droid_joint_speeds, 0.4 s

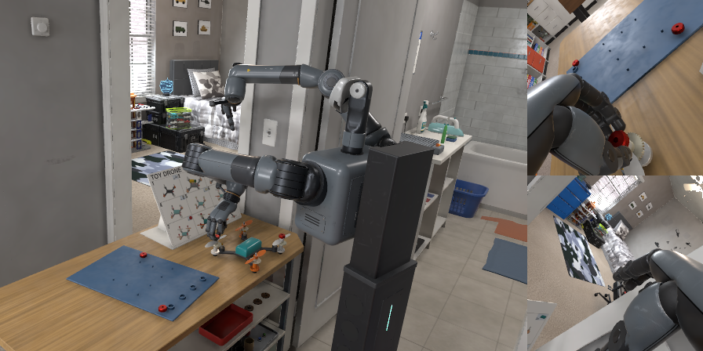R joints 142 21 -134 58 -75 70 -110, 685 -27 470, 24 -36 -90, 86 -36 37, 96, tips 17 -13 122, 29 106 123, 6 107 125, -18 107 121. L joints 83 43 -97 85 -95 100 -12, 484 156 85, 1 0 -100, 33 -94 1, 16, tips 18 -30 123, 25 -63 124, 6 -62 124, -14 -42 56. Torso joints 634. Base. Camera -689 1024 828, 70 -64 -32, -65 -75 8

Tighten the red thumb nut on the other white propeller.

[0.00, 0.00, 0.00, 0.00, 0.00, 0.00, 0.00, 0.00, 0.000, 0.000, 0.000, 0.000, 0.000, 0.000, 0.000, 0.000, 0.000, 0.000, 0.000, 0.000, 0.29, 0.30, -0.30, 0.88, -0.91, -0.57, -1.16, 0.98, -0.002, 0.004, 0.002, 0.000, 0.000, 0.000, 0.000, 0.000, 0.000, 0.000, 0.000, 0.000, 0.000, 0.000, 0.000, 0.000]
